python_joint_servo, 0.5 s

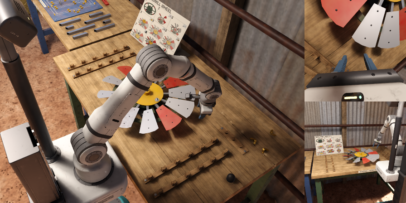R joints 4 36 101 25 41 5, 628 26 121, 10 28 -96, 45 85 29, 52. Torso joints 564. Base. Camera -79 -660 1202, 36 58 -73, 86 -51 2
arm.servo_j([0.066, 0.623, 1.759, 0.442, 0.719, 0.085])
arm.gripper.move(0.052)
torso.move(0.564)
base.move(0.000, 0.000, 0.000)

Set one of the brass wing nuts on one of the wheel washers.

arm.servo_j([0.195, 0.761, 1.603, 0.272, 0.400, -0.127])
